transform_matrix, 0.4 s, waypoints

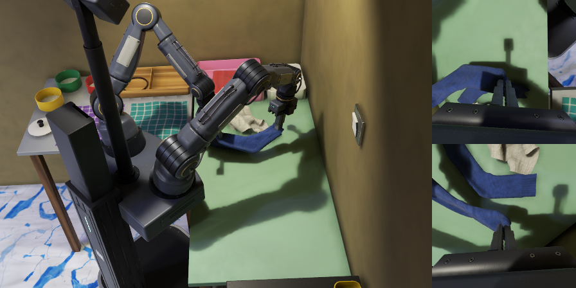R 546 -209 124, -21 1 -98, 98 -7 -21, 3. L 353 -71 125, 11 -17 -98, -52 83 -21, 3. Base. Camera -558 -1117 1368, 48 56 -68, 72 -69 -6
right matrix: 0.067 0.976 -0.208 0.546 0.998 -0.066 0.011 -0.209 -0.003 -0.208 -0.978 0.124; gripper: 0.003
left matrix: -0.849 -0.518 0.110 0.353 -0.529 0.831 -0.173 -0.071 -0.002 -0.205 -0.979 0.125; gripper: 0.003
base: 0.000 0.000 0.000

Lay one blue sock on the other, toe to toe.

right matrix: 0.081 0.960 -0.269 0.585 0.997 -0.079 0.020 -0.158 -0.002 -0.270 -0.963 0.076
left matrix: -0.857 -0.492 0.154 0.391 -0.515 0.817 -0.258 -0.019 0.001 -0.300 -0.954 0.077; gripper: 0.004
